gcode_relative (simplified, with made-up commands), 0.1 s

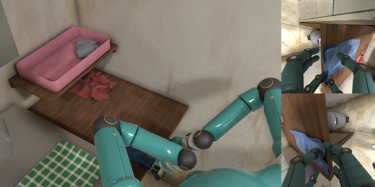R 443 -4 827, 46 45 -77, -61 -47 -64, 0, tips 0 -20 144, 12 -6 144, -12 -7 144. L 392 71 836, 54 35 -76, 57 52 64, 46, tips 0 32 146, 12 -31 147, -12 -31 147. Base. Camera -221 311 1848, 70 -22 -68, -28 -96 2

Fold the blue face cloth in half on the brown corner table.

T2 G91 G1 X-0.8 Y-0.2 Z-4.7
